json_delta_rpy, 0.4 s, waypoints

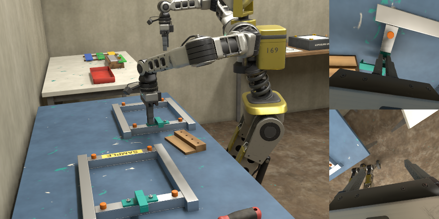R 403 -405 228, 0 0 -100, 0 -100 0, 110. L 415 273 48, 0 0 -100, 32 -95 0, 10. Base. Camera 221 1638 533, 10 -95 -31, -100 -9 -5

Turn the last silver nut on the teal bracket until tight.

{"right": {"position": {"x": 0.1, "y": 0.0, "z": 0.1}}, "left": {"position": {"x": -0.1, "y": 0.1, "z": 0.0}, "grip": 0.23}, "base": {"forward": -0.1, "left": 0.0, "turn_left": 0.0}}
